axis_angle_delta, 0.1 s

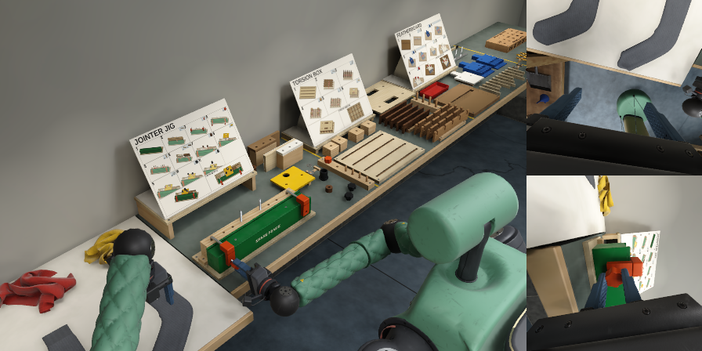R 738 57 53, 100 0 1, -1 17 99, 26. L 599 450 273, 0 0 -100, 0 -100 0, 110. Base. Camera -220 821 1264, 60 -56 -58, -69 -72 -3

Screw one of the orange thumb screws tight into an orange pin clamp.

right position: -0.1 0.0 0.0; rotation: 1.00 -0.01 0.01 28.4; gripper: 1.2
left position: 0.0 0.0 0.0
base: 0.0 0.0 0.0
